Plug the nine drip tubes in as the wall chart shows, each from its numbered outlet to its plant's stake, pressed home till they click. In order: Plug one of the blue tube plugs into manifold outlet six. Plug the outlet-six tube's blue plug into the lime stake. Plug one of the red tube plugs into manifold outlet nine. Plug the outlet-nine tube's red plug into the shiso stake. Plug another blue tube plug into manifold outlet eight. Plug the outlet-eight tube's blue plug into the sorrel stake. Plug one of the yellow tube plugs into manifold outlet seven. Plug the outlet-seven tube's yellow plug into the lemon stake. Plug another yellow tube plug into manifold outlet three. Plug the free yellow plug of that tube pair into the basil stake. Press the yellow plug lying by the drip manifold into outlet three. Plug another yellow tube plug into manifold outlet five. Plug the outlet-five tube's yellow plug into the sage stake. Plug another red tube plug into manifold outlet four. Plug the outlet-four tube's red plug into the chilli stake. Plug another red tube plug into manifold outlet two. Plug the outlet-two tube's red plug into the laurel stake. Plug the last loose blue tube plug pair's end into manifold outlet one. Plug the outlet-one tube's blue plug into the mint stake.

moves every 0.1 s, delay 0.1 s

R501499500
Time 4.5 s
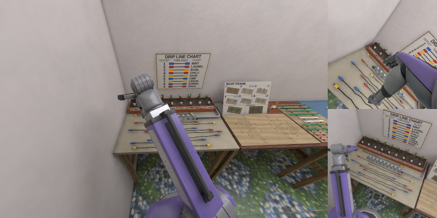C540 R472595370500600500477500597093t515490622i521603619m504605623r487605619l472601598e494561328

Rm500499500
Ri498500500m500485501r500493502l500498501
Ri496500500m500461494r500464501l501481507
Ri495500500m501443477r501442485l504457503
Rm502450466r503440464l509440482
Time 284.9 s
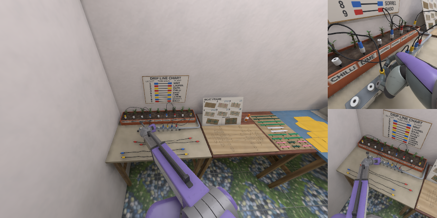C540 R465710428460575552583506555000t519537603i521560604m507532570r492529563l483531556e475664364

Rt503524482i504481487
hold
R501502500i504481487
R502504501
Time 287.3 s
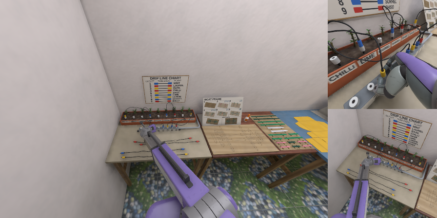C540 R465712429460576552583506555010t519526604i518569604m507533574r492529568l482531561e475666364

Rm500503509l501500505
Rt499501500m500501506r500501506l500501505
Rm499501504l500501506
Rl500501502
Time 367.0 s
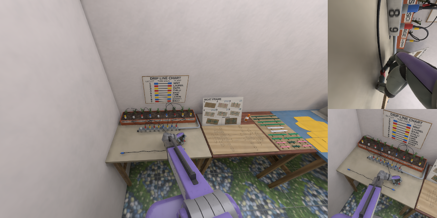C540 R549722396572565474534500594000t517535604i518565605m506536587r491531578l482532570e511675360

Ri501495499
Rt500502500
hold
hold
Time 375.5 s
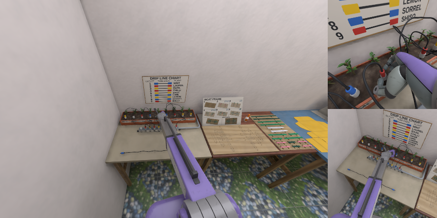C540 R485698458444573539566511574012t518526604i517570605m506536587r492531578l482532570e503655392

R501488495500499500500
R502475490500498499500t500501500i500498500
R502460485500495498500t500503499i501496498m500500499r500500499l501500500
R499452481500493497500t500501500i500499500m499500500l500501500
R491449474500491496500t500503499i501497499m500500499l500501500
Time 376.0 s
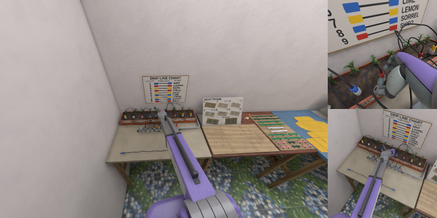C540 R485688454444574537563510577010t518527603i518567605m506536586r492531578l482532570e504644387

R482453468500490496500t500500501i500501501m500500501l500500501
R473464461500489496500
R467476457500489496500
R462486452500489496500
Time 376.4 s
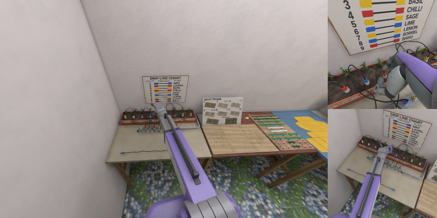C540 R479673443444577531555507583009t518528604i518568605m506536587r492532578l482532570e502633379

R462493452500489496500
R462498451500489496500
R462502452500489496500
R461506451500489496500
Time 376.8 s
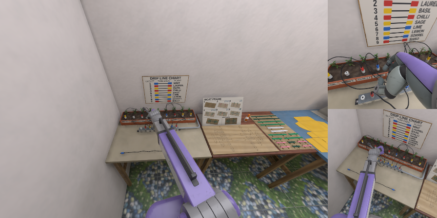C540 R465670425445580523543503590010t518528604i518568605m506536587r492532578l482532571e493629364

R461509452500489496500
R462513452499489496500
R464516454499489496500
R465521455499489496500
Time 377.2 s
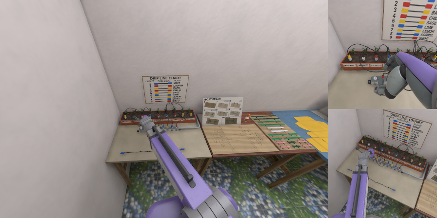C540 R448674404448584515528501596010t518528604i518568605m506536587r492532578l482532571e481632346

R465525455500489497500
R466529458500489497500
R467533459500489496500
R469536462499489496500
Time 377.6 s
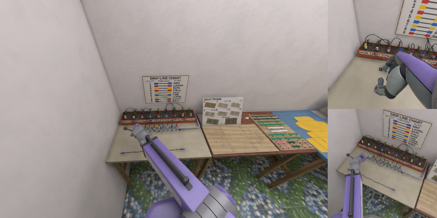C540 R436682389450586509516499599010t518528604i518568605m506536587r492532578l482532571e475637337

R470539463499489496500
R472542466499490496500
R475543470500490496500
R480539477500491497500
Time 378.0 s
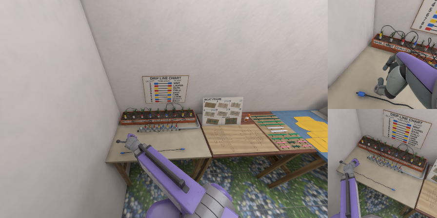C540 R424698375455589502502499600010t518528604i518568605m506536587r492532578l482532571e467648329

R485535482499493498500
R491528489499496499500
R494522494
R498512497
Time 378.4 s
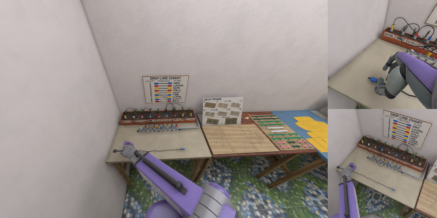C540 R417712367458591498493499600010t518528604i518568605m506536587r492532578l482532571e462659325

R500505499
hold
hold
hold
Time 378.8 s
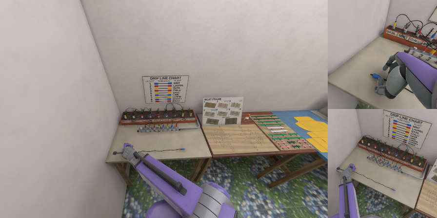C540 R417715366458591497493500600010t518528604i518568605m506536587r492532578l482532571e461662325

R497505501500499500500
R493513501500498500500
R492517501500497500500
R494516500500497500500
R497513500
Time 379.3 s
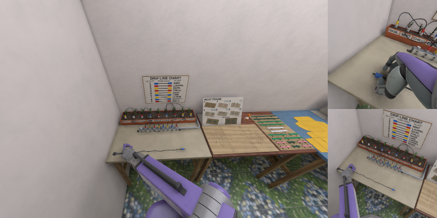C540 R414719367458591496490500600010t518528604i518568605m506536587r492532578l482532571e459666326

R499510500
R500506500
hold
Rt500504500i500497500
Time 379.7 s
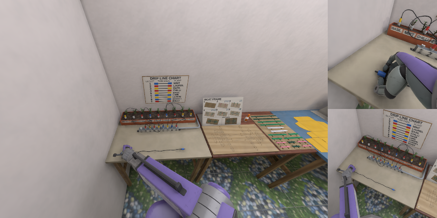C540 R413722369458591496488499599009t518528604i518568605m506536587r492532578l482532571e458668329

Rt500505500i500496500
hold
Ri500496500
Ri500496500
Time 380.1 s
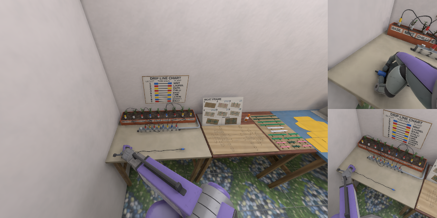C540 R412722369458591496488499599003t519532604i518564604m506536587r492532578l482532571e458668329

Rt499501500i500496500
Rt499502501i500496500
Rt499503501i501496500
Ri500500501
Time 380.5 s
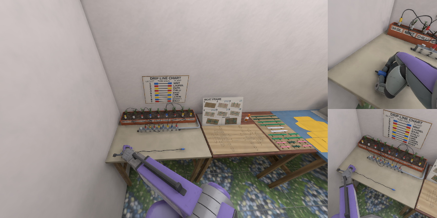C540 R412722369458591495488500599000t519533603i519560604m506536587r492532578l482532571e458668329

R501502500t500507497i502493496m500499498r500499498l501500499
Rt501515491i503485489m500498496r500499496l501499497
Rt502521487i505480484m500498496l502499496
Ri504481485m500498496r500499496l502499496
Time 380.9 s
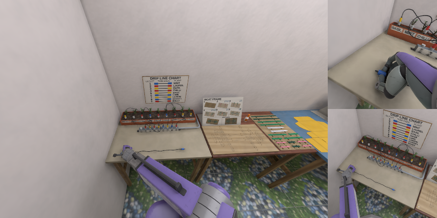C540 R413723369458591495488500599000t519535603i520558603m506535585r492531576l482531568e458668329

Rt501522486i504481486m500498496r500499496l502500496
Rm500498496r500499496l501499496
Rt501522485m500499496r500499496l501499496
Rm500499496r500499496l501499496
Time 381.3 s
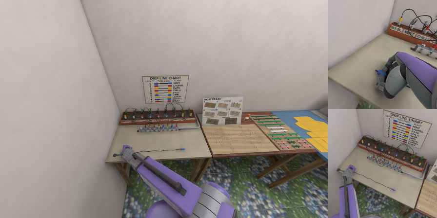C540 R413722369458591495488500599000t519536603i519558603m506533580r492530572l483530563e458668329

R501501501m500499496r500499496l501500497
R501498501m500499496r500499496
R501494502m500499496r500499496l500501499
R501489502
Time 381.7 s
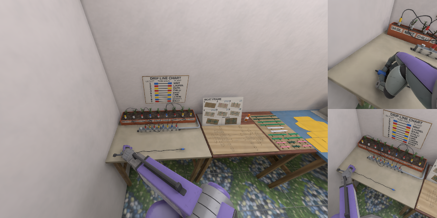C540 R413722369458591495489500599000t519536604i519558603m507532575r492528568l484530559e458668329

R502484503500500499500t502518487i504483488m500500497r500500496l500501499
R503480504500499497500t501514490i502487492m500500497r500500496l500500498
R504476506501499494500t501510493i502491495l500500498
R505469509502499490500m500501498
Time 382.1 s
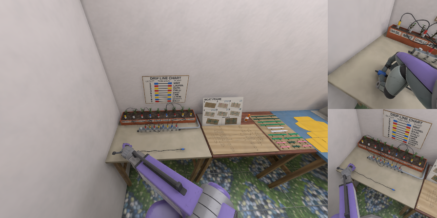C540 R414717368461592495488500599000t518536604i520558603m507531571r492528564l483530557e458664327

R506462512503498486500r499501498l501501500
R508455517503497483500t501511491i501489493r499501499
R509450520503497480500t501514490i501487492l501500501
R511448524504497479500t502516488i499485490
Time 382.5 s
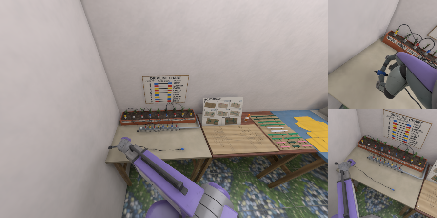C540 R417703373479598498485499599000t518536605i525557603m507532570r492529563l483531556e455651331

R512447525504497478500t503519486i498484490
R513449527504497478500t504520484i503483488
R514450529504497478500t503522481i504482486
R516453532504497478500
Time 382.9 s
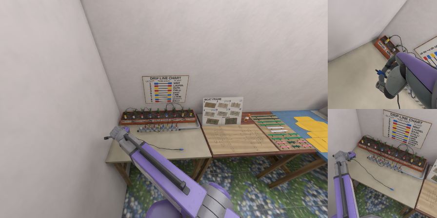C540 R422683383507600502481499598000t519536605i519557603m507532569r492529563l483531556e448633338

R517456534504497478500
R519460537504497478500t503522481
R521464541504497478500
R523472544504497478500
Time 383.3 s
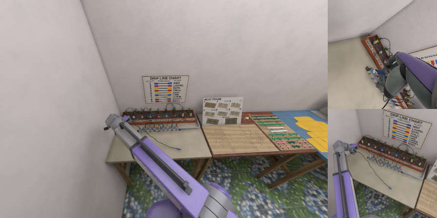C540 R430667397535594507477501597000t519537605i519557603m507532569r492529563l483531556e442620348

R524480547505497478500
R526492549505497478500
R526504549505497478500
R523522542504497478500
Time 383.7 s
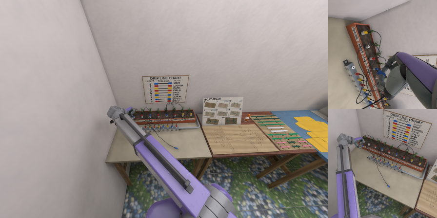C540 R440660415559580514473503596000t519537605i519557603m507532569r492529563l483531556e438617362

R518538533504497478500
R511551520504496478500
R505559511505496478500
R501562503504496480500t502522480i504482487
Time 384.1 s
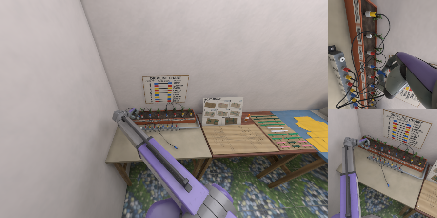C540 R447674427579559520471507595000t519537605i519557603m507532570r492529563l483531556e435633372

R501562500504497484500
R501554499502498490500
R501543499t503520482i504484489
R501532499t503522479i504482487
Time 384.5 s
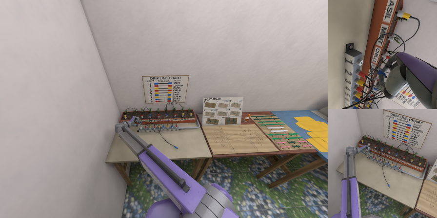C540 R447696428588541524470509595000t519537605i519557603m507532569r492529563l483531556e430660372

R501523499
R501514499t502521481i504483489
Rt502517485i503487493m500500499
Rt501513488i502491496r500500498l500500499
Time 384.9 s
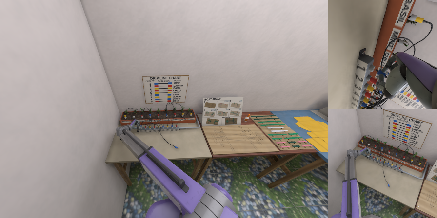C540 R447704427588541524470509595000t519537605i519557604m507532569r492529563l483531556e430670372

Rt501511489i501493497
Rr500500499l501500501
Ri501492496
hold
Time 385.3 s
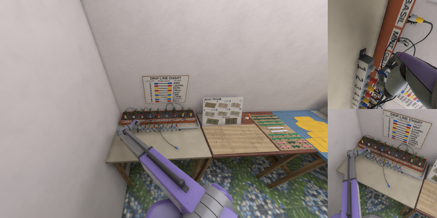C540 R447704427588542524469509595000t519537604i519559604m507532569r492528563l483531555e430670372

hold
hold
hold
hold
